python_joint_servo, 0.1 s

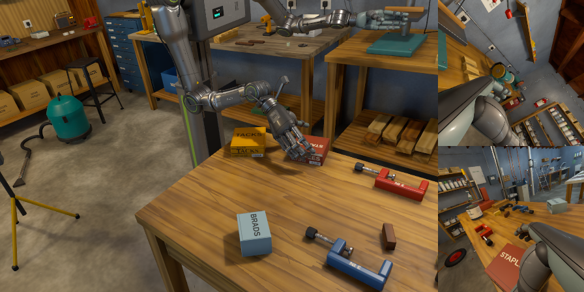R joints 4 -4 108 -18 -56 77, 655 -240 67, 63 39 -67, 53 -85 0, 114, tips 17 -30 137, 25 141 137, 5 142 138, -15 142 133, -33 139 110. L joints -1 44 110 -13 -27 150, 663 510 285, 89 -46 2, -46 -88 8, 114, tips 18 13 147, 25 -124 148, 5 -124 149, -15 -125 145, -33 -123 122. Torso joints 872. Camera 1063 -1076 655, -60 59 -54, 75 64 -13
right.servo_j([0.070, -0.064, 1.892, -0.307, -0.978, 1.340])
right.gripper.move(0.114)
right.move_thumb(0.017, -0.030, 0.137)
right.move_index(0.025, 0.141, 0.137)
right.move_middle(0.005, 0.142, 0.138)
right.move_ring(-0.015, 0.142, 0.133)
right.move_little(-0.033, 0.139, 0.110)
left.servo_j([-0.016, 0.762, 1.918, -0.226, -0.477, 2.616])
left.gripper.move(0.114)
left.move_thumb(0.018, 0.013, 0.147)
left.move_index(0.025, -0.124, 0.148)
left.move_middle(0.005, -0.124, 0.149)
left.move_ring(-0.015, -0.125, 0.145)
left.move_little(-0.033, -0.123, 0.122)
torso.move(0.872)

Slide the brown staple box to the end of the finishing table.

right.servo_j([0.060, -0.073, 1.818, -0.340, -0.896, 1.377])
right.move_thumb(0.018, -0.022, 0.142)
right.move_index(0.025, 0.132, 0.143)
right.move_middle(0.005, 0.133, 0.144)
right.move_ring(-0.015, 0.134, 0.139)
right.move_little(-0.033, 0.131, 0.117)
left.servo_j([-0.017, 0.762, 1.919, -0.226, -0.477, 2.616])
